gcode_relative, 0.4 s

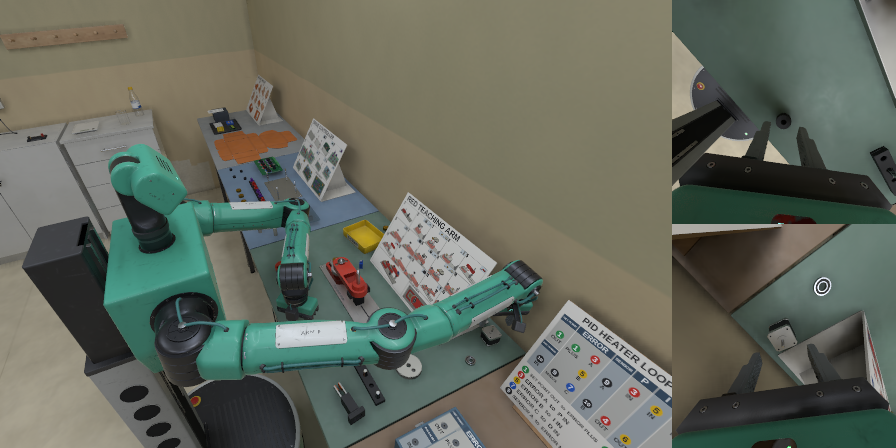R 836 -349 887, 7 18 -98, -92 40 0, 67. L 341 -87 848, 0 0 -100, 70 -72 0, 39. Base. Camera 183 -775 1713, 32 75 -58, 91 -42 -4

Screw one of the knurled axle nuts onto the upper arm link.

T2 G91 G1 X-0.6 Y-0.1 Z-6.6 A0.0 B0.1 C0.4 S39.1
